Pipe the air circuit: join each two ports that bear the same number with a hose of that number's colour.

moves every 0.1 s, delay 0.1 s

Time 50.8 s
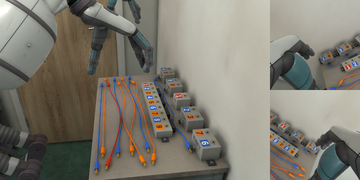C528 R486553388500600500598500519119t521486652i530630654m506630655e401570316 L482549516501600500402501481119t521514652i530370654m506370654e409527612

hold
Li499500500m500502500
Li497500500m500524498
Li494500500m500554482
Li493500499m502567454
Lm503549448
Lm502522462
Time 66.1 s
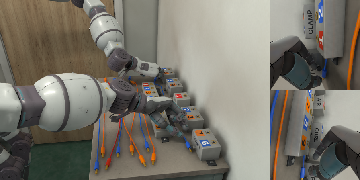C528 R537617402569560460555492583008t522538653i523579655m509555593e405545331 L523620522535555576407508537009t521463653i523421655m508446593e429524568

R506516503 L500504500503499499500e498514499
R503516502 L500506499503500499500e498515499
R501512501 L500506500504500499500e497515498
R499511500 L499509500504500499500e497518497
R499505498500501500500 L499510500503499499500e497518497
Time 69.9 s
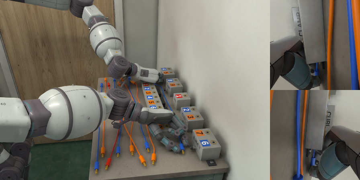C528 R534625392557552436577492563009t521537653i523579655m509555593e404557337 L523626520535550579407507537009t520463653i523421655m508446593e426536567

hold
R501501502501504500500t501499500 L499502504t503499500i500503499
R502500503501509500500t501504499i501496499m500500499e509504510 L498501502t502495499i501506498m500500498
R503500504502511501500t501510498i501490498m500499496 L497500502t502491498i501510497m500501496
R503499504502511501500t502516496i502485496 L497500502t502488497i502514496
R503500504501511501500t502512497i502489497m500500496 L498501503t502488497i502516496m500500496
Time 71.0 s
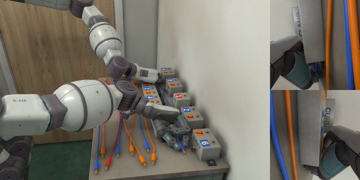C528 R535625393540555426590492543000t520543652i524572653m509554585e410562345 L522626520535550579407508537000t521452651i524422655m508446585e426537567

Rt503500500i500501501m500501497 Lt500505502i500506499m500499498
R500501501t502502500i500499500m500501500 L498503504t501502501i501508498m500499501
R500503501t503507498i501495498 L498504504t501497499i501512497m500499501
R501504501t503509497i501493497m500500499 L498505504t502494498i502514496m500499499
Rt503510497i502491497m500500498 L497505504m500499497
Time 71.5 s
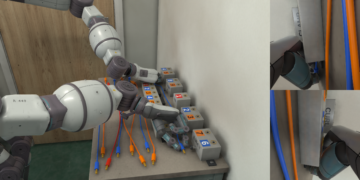C528 R535625393540554426590492543001t520543652i524573654m509555582e410563346 L522626520535550579407508536000t520454651i523421655m509445583e426537567

Rm500501497
Ri501492498 Lm500500498
R500502501t503508498 L498503504
R500498500m500500499 L498499505m500500499
R500493501 L498493504
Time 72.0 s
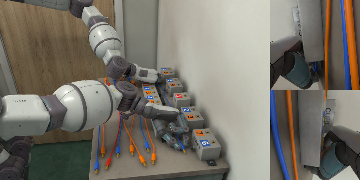C528 R535625393540554426590492543000t521544652i524573654m509556579e410563345 L522626520535550579407508537000t521450650i523421656m509445579e426537568

R500486502 L497487503e502489504
R500479504t502507498i501493498 L497480501e502485503
R499476504t501503499i500497499 L497473499e502484503
R497480503t501502500i500499500m500500501 L497473500e501486504
R496492502 L495490500i501510497
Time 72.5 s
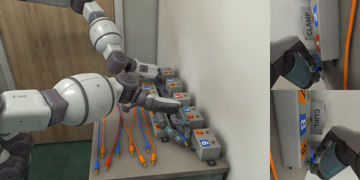C528 R535616395541554427590492544001t521543652i524573654m509556579e411559344 L521617520535550579407508536000t521454651i524426654m509445579e427531570

Rm500499502 Li501506499
Ri501497499 L503501499t500499500i500503500
Li500502499m500500501
Rm500500501 Lm500500502
R499499500 Lt501497500i501504499
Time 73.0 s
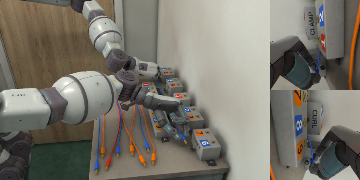C528 R535616395540555427590492543000t522543653i525573654m509555581e411559344 L521617520535550579407508536000t521455652i524426654m509445580e427531570

R499500500
L499501500m500500501
hold
Lt500496499
R499500500
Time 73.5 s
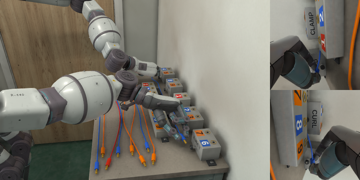C528 R535616395540554427590492544001t522543653i525573654m509555581e411559344 L521617520535550579407508536000t522455652i524426655m509445581e427531570

Rt500504499i500497500
R499500500 L500500500t500495498i500505499
R500496500t500505499i500496499 L500496499499499501500t501494498
R500490501502501501500t501506499i501494499m500500499 L500489498498499501500m500500499
R501477504504502502500 L501476497496497501500m500500498
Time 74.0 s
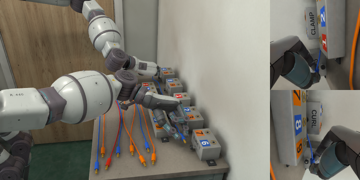C528 R535614395540555427590492543000t521544653i524573655m509555581e411559343 L521615520534551579407507535000t521454652i524426655m509445581e427530570

R501465506506504502500m500501498e507486498 L501465495495495502500e502480504
R503454509509506503500t501508498i501493498 L502454492492492504500e503475501
R504450510511508504500t501507498i500494498 L502449489489489505500t501493498i501506498e503476500
R506454510513510504500t501508498i500493498 L501453489487486504500t501492498i501508498e503482498
R506463510513510504500t502510497i501492497 L501462490486485504500t501490497i501509497e504488496
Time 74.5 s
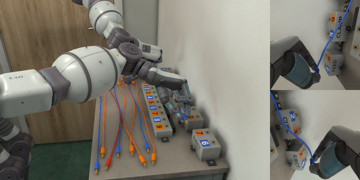C528 R536594399530568433594490532000t521544653i524572655m509556579e416552344 L520594515519564574402507520000t522453652i524426655m509445579e428519571

R507470510514511503500t502511497i502490497 L501470491486485503500t501489496i502511497e503493495
R507474509514511502500t502508498i501494498m500500499 L502473492486485502500t501490497i502510497m500499499e503495495
R507477508514510501500t502507498i501495498 L500478492486485501500t501491497i501508498
R506482507514510501500 L500481493486486501500t501496499i501506499
R507483506515509500500 L500483493486487500500
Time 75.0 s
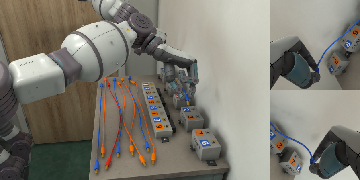C528 R538582404516584448599488512000t521544653i525572654m509556578e422551349 L520582510499582558400504493000t521453652i524425656m509444579e429518570

R507485507515509500500 L500485494485487499500
R506489507516508499500 L499489494485487499500
R505490507516508498500 L499490495484488498500
R505491506516507497500 L498491495484489497500e495505509
R506493506517506497500 L497493495483490496500e493506512
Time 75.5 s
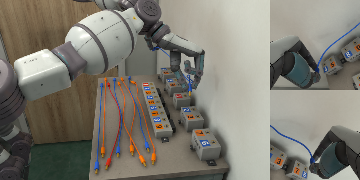C528 R541576409513595472599485494000t521544653i525572654m509556578e423552351 L519576506492594532404502471000t522453652i524426656m509444578e428521572

R506495506518505497500 L497495494483491496500e492510514
R505497506518504496500 L497497494483492495500e491514515
R505500507518503495500 L497500493482492494500e490517517
R506501508518503494500 L498500494482493494500
R506503508519502494500 L497504493482495493500
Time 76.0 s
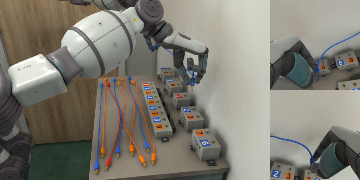C528 R545575413519598501597482482000t521544653i525572654m509556578e419557350 L518575501498600501409499458000t522453652i524426656m509444578e423527580

R506506509519500494500 L496508492482496493500t501493498i501507498
R507510509519499494500 L495512491482497493500t501494498
R507515510519498494500t502509498i501492498 L496517490482499493500t501492497i501508497
R508523512519497494500t502510497i501491497e484519499 L496526489482500492500t501490497i501509497e477533517
R508531514519497493500t502512497i501489497e483522502 L496535487481500492500t501489496i501511496e475537515
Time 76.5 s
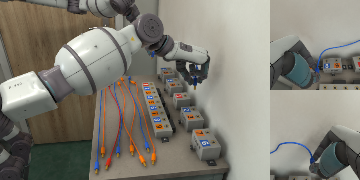C528 R549580420528590533595479477000t521545653i524572654m509556578e412565349 L516581495510595471411496455000t522453652i524426655m509444578e414541588

R507539516517497494500t503513496i502488496 L496546486483500493500t502488496i502512496e476541509
R505546515514498495500t503515495i502487496 L496554486487500494500t502486495i502514495e478543502
R504544512509499497500 L498552488492500496500i502514496e484535496
R503537509i502486495 L499544491e490525493
R501526506t503513496i502487496 L500531494e495516493
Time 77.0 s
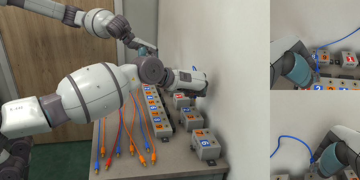C528 R552599427532580551594477476000t521545653i524571655m509556578e406576353 L515604488517587453410494456000t521452651i524426655m509444578e405559589

R499519504t502508498i501492498 L499522496t502488496i502512496e497511495
R499509501t502506498i501495498 L499510498t501493498i501508498
Lt501496499i501506498
L500501500
hold
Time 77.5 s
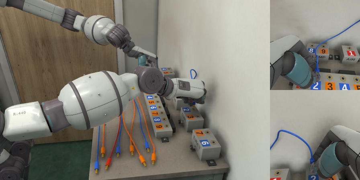C528 R551604428533580551594477476000t521545653i524572654m509556578e406578355 L515610487517586453410494456000t522453652i524426655m509444578e405562588

hold
hold
hold
R501500501 L501499500
hold
L501500500
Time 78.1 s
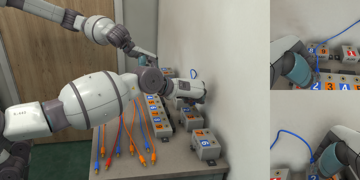C528 R552604428533580551594477476000t521545653i524572654m509556578e406578355 L515610487517587453410494456000t522453652i524426655m509444578e405562587

hold
hold
hold
R502501499501500505500 L499500501501500494500
R503503498502500510500 L499501501502500489500
R503504498502500508500i501493498 L498505501t501494498
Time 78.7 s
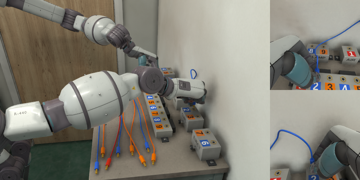C528 R552605428529580552595481475000t521545653i524572654m509556578e408576356 L515610487521586454410499456000t522453652i524426655m509444578e403564588

R500506499i500494499 L499506500t500495499
R499507499 L500506500500500499500
R500505499i501494499 L500505499
R500505500 L500504500
Rt502508498i501493498 L500504500t501494498
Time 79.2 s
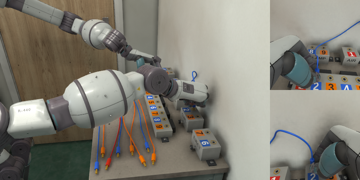C528 R552607427525581553596486475000t521545653i524572655m509556578e409576356 L515612487526585454410504457000t521453652i524426655m509444578e402566588

R500504501t502509497i501492497 Lt501492497i501507498
Rt502510497i502490497 Lt501490497i502509498
Rt502512496i502489496 Lt501489496i502511497
Rt502513496i502488496 L500503500t501488496i502513496
Rt502514496i502486495 Lt501487495i502514495
